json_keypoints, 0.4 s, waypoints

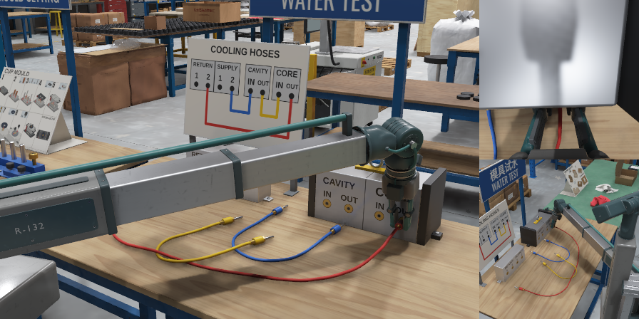R 784 650 60, 6 25 -97, 96 -27 -1, 17. Base. Camera 812 -577 610, -31 90 -32, 95 33 -1
{"arm": {"points": [776.3, 620.6, 176.2, 766.1, 655.2, 60.3, 801.5, 645.4, 60.1]}, "base": [0.0, 0.0, 0.000]}

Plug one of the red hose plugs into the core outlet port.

{"arm": {"points": [776.1, 621.0, 176.6, 775.1, 655.4, 61.2, 794.4, 650.0, 61.2]}, "base": [-0.6, 0.0, 0.000]}
